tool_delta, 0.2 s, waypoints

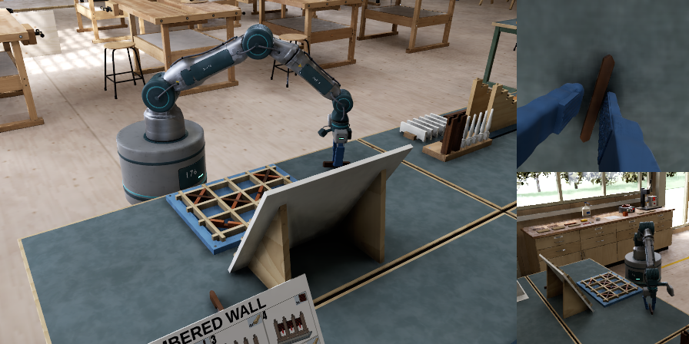R 309 814 1613, 0 100 2, 2 -2 100, 24. Base. Camera 825, 0 47 88, 100 0 0

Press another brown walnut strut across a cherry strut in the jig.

R500498503500500500500 B500500500
